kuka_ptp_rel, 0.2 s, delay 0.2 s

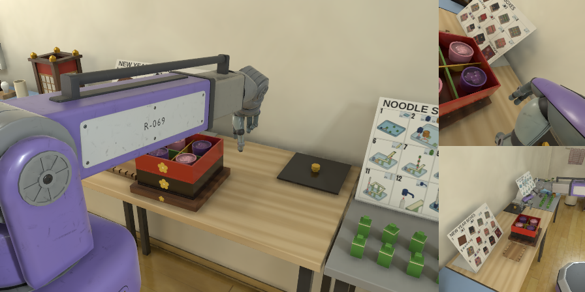R joints 5 83 107 25 -54 -44, 718 15 155, -1 -1 -100, 87 49 -1, 64, tips 15 8 122, 24 87 123, 6 86 123, -9 31 78, -18 32 70. Torso joints 691. Base. Camera -148 -381 619, 79 42 -45, 47 -88 0

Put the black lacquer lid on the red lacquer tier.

PTP_REL {A1 1.77, A2 -0.70, A3 30.8, A4 -1.93, A5 1.88, A6 3.91}
